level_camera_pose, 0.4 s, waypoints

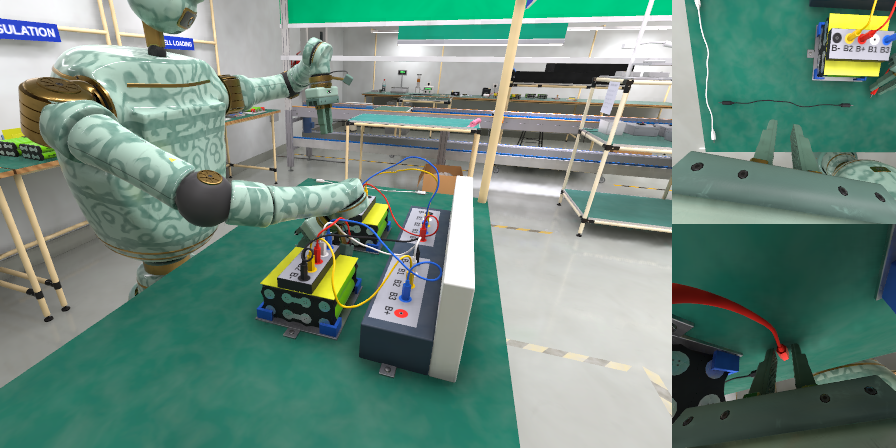R -74 415 787, -49 77 41, -63 0 -77, 21. L -27 180 1106, 13 99 -8, -51 0 -86, 20. Base. Camera 431, 1 41 91, 100 -1 0
R481604447451577541437500423021 L493545526513599492449500414020 B500500500

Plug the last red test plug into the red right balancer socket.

R481605447450577540437499423000 L494545526513599492449500414020
